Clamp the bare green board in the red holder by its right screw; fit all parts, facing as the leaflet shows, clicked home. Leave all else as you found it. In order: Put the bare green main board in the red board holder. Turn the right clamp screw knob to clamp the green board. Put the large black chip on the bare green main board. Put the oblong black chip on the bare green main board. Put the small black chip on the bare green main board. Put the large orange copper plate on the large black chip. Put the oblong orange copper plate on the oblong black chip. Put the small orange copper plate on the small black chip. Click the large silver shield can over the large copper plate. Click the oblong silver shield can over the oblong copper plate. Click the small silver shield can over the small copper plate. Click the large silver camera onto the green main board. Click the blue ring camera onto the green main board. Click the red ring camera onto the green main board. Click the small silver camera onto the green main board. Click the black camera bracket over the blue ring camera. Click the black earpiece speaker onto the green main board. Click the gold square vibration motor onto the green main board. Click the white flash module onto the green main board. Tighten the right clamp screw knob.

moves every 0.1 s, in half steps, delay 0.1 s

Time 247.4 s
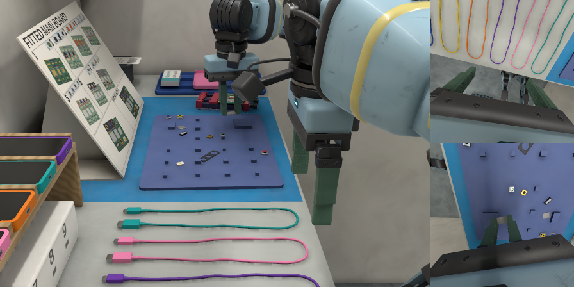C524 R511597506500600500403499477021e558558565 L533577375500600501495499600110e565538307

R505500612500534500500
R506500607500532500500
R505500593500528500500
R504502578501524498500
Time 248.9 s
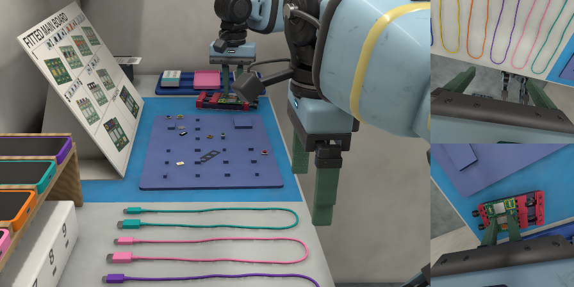C524 R513599543500600500401500516021e581556577 L533577375500600501495499600110e565538307

R500506500
R500506500
R500506500
hold
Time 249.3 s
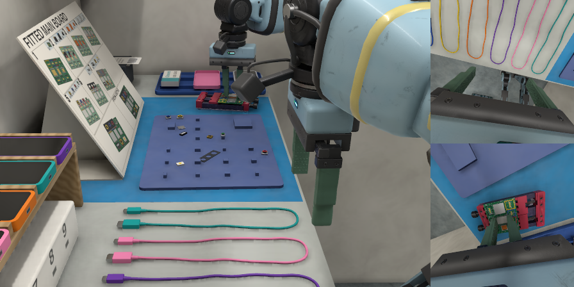C524 R513601543500600500401500516021e581556577 L533577375500600501495499600110e565538307

hold
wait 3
R501498498
hold
R500502500
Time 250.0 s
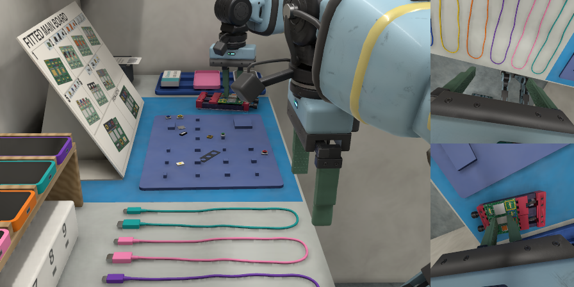C524 R513601543500600500401500516021e582556577 L533577375500600501495499600110e565538307

hold
hold
hold
R500500500502500501497
R500500500502500501505
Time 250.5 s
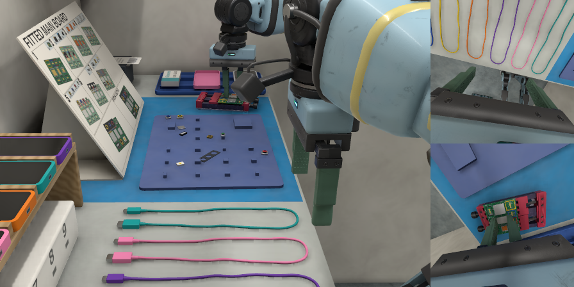C524 R513601543500600500401500516021e582556577 L533577375500600501495499600110e565538307

R500500500500500500500
hold
hold
hold
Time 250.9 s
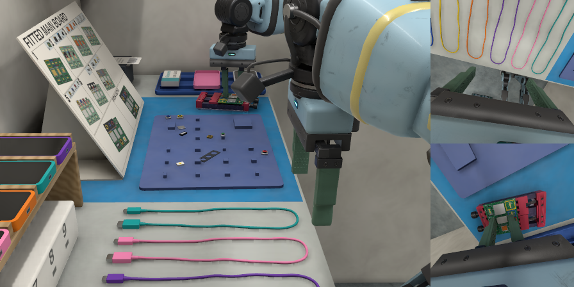C524 R513601543500600500401500516026e582556577 L533577375500600501495499600110e565538307

hold
R500498500500500500508
R500488500
R500480500
R502484501
hold
